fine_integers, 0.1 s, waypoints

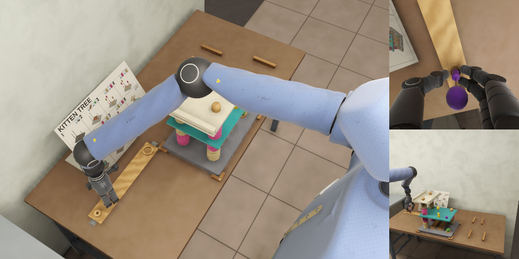R 826 198 50, 0 0 -100, -98 19 0, 21, tips 0 -22 177, 15 22 178, -15 20 178. Base. Camera 112 474 1501, 37 -42 -83, -76 -65 -1
82562,19791,5030,-20018,24206,55,2095,0,-2236,17658,1517,2211,17765,-1517,2008,17806,0,0,0

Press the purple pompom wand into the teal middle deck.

82554,19743,5150,-20003,24198,54,644,0,-1467,17678,1517,1491,17809,-1517,1122,17854,2,2,-1
